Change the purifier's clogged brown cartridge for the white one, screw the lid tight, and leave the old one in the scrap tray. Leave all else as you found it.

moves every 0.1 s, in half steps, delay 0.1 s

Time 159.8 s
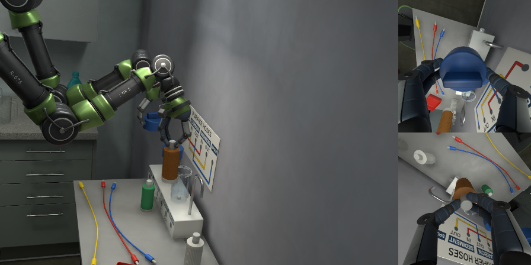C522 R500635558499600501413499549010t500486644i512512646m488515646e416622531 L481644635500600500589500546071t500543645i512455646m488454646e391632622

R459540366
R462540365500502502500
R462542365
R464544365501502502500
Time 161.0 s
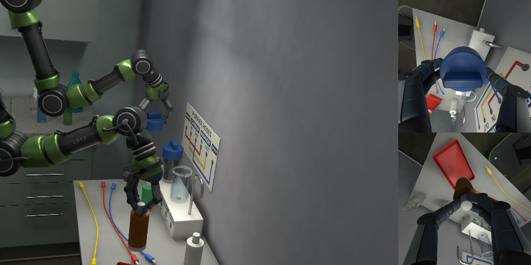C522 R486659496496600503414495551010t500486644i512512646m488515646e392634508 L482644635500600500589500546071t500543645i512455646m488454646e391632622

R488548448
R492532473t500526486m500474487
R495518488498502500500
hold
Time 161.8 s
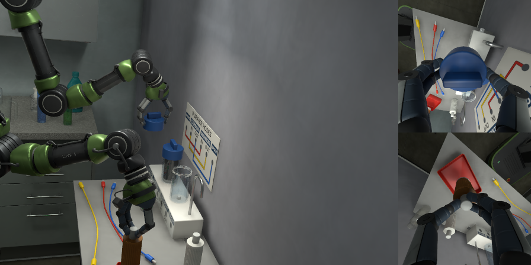C522 R485667487496600502415495553010t500486644i512512646m488514646e389634507 L482644635500600500589500546071t500543645i512455646m488454646e391632622

R499544504
R497560503
R497568503
R498568501
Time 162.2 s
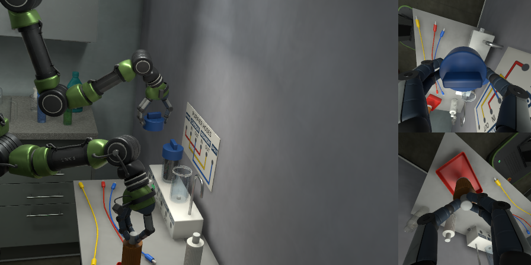C522 R485674488496600503415495553010t500486644i512512646m488514646e388634507 L482644635500600500589500546071t500543645i512455646m488454646e391632622

R498558501
R498546501
R498534501
R498526500
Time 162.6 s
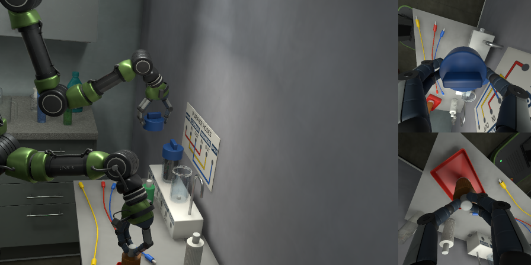C522 R485683488496600504415495553010t500486644i512512646m488514646e387635508 L482644635500600500589500546071t500543645i512455646m488454646e391632622

R498516500
hold
hold
hold
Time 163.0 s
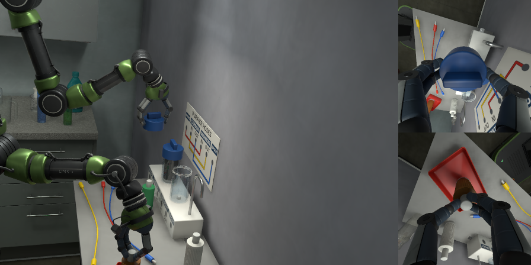C522 R485686488496600503415495553010t500486644i512512646m488514646e386635508 L481644635500600500589500546071t500543645i512455646m488454646e391632622

R498506501t500520490i500484493m500480491
R498506501500498500500t500507498i500494498m500493498
R498504501500496500500t500499500i500501500m500501500
Rt500498500i500502500m500502500
R496502499t500497500i500503500m500503500
R498498500502498500500t500497500i500504500m500504500
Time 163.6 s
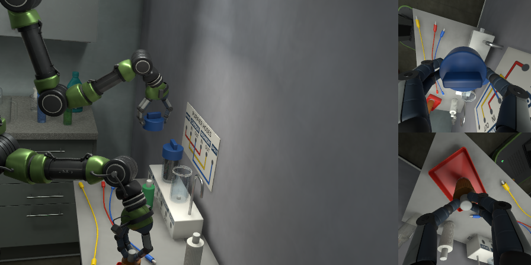C522 R485686488496600503415495552014t500483645i512514646m488516647e386635508 L481644635500600500589500546071t500543645i512455646m488454646e391632622

R498484501t500489501i500513501m500511500
R498468501t500489501m500509500
R501454504t500493501
R508450508i500503500m500502500
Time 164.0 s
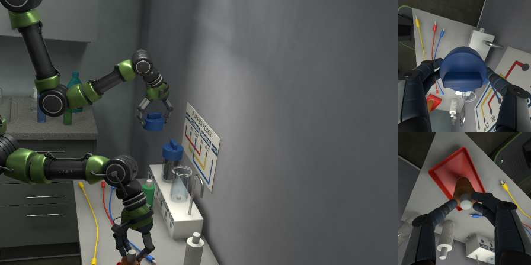C522 R485684488496600504414495551034t500474645i512525647m488525647e386635508 L482644635500600500589500546071t500543645i512455646m488454646e391632622

R531454524499498498500
R556462541499496498500
R580472559499496498500
R597478574499496498500
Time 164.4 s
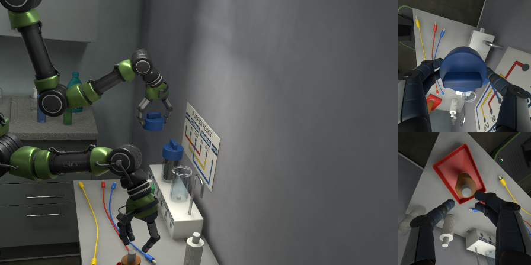C522 R490677492497600503414496550036t500473646i512526647m488526647e393633508 L481644635500600500589500546071t500543645i512455646m488454646e391632622

R604480580497496497500
R607480583497496497500
R607476582497496497500
R607474582497496495500
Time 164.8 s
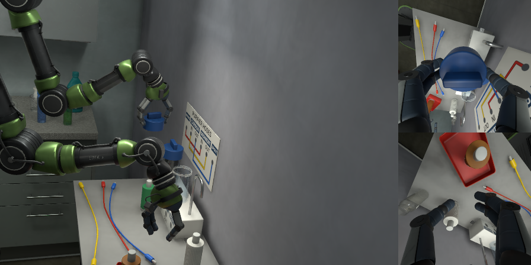C522 R507674504498600502412497548036t500473646i512526647m488526647e408628511 L482644635500600500589500546071t500543645i512455646m488454646e391632622

R602476579
R591482572499496496500
R569494554
R545504536499496498500
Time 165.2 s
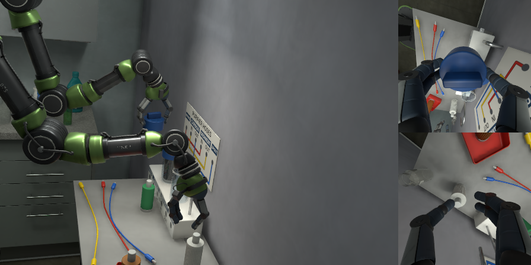C522 R523671516499600500412499547036t500473646i512526647m488526647e422620516 L482644635500600500589500546071t500543645i512455646m488454646e391632622

R524508518
R510506509
hold
hold
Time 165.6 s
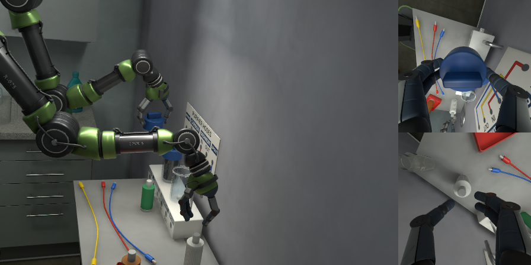C522 R527673519500600500411500545036t500473646i512526647m488526647e425618517 L482644635500600500589500546071t500543645i512455646m488454646e391632622

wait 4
R498498501
hold
hold
R499508498t500503499i500498499m500498499
R501520494t500508498i500495499m500495499
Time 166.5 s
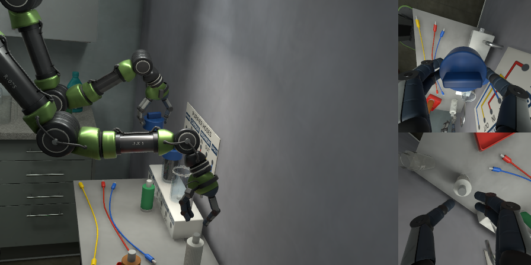C522 R527673520500600500411500545036t500473646i512526647m488526647e425618517 L482644635500600500589500546071t500543645i512455646m488454646e391632622

R502536490t500503499i500498500m500498500
R505548489t500507498i500495499m500495499
R502552490t500497501i500501501m500501501
R501550494
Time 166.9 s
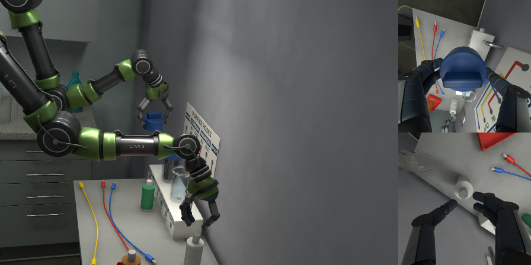C522 R528678518500600500411500545026t500479644i512522646m488522646e426617516 L482644635500600500589500546071t500543645i512455646m488454646e391632622

R499540498
R498532500m500501500
R498522500
hold
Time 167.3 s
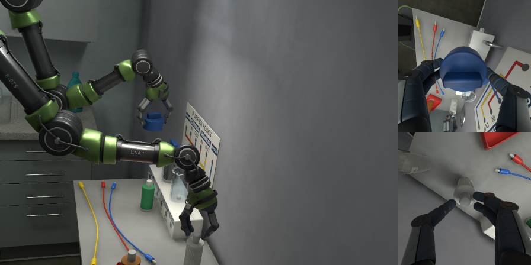C522 R528685518500600500411500545031t500475645i512524647m488524647e427617516 L482644635500600500589500546071t500543645i512455646m488454646e391632622

hold
hold
hold
R498500500500502500500t500504500i500495500m500496500
R499500498t500512500i500488500m500488500
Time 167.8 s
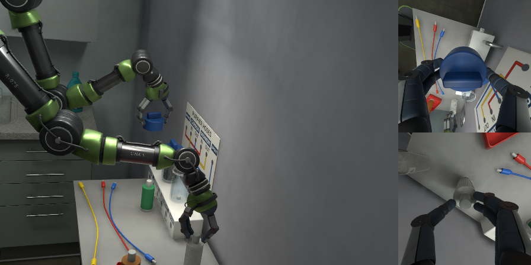C522 R529686518500600500411500545030t500476645i512523647m488524647e427616516 L482644635500600500589500546071t500543645i512455646m488454646e391632622

R499498498502504500500i500488500m500488500
R499498498502504500500t500503499i500497499m500497499
R499498498500506500500t500512495i500491496m500491496
Rt500522488i500483492m500483492
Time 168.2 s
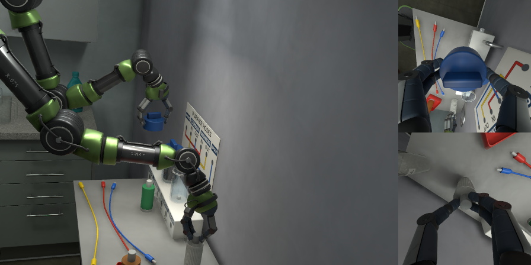C522 R529687517500600501412500547014t500484645i512515646m488516646e428616516 L482644635500600500589500546071t500543645i512455646m488454646e391632622

R498498500500504500500t500528484i500477489m500477490
R498496501500504500500m500478490
R498496501500504500500t500525486i500477489m500477489
R498494500500504500500t500524487
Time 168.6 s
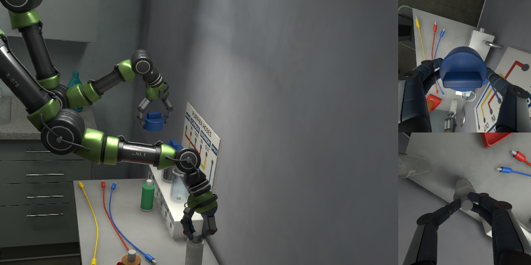C522 R529687518500600500413500549010t500487643i512514646m488515646e428616517 L482644635500600500589500546071t500543645i512455646m488454646e391632622

R498484500
R498466500
R490442506500502498500
R482420514
